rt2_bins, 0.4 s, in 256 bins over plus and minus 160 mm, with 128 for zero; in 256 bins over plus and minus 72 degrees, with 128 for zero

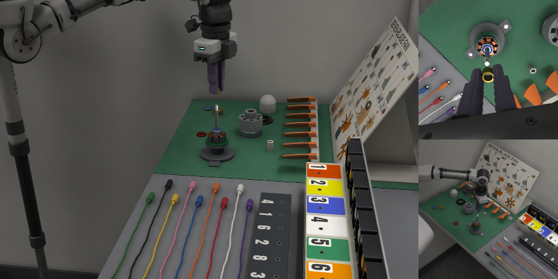R 722 25 998, 1 0 -100, 43 90 0, 14. Base. Camera 909 -1206 1437, -15 90 -42, 99 16 -1

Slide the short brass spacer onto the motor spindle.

0 128 126 125 128 128 128 254 128 128 128
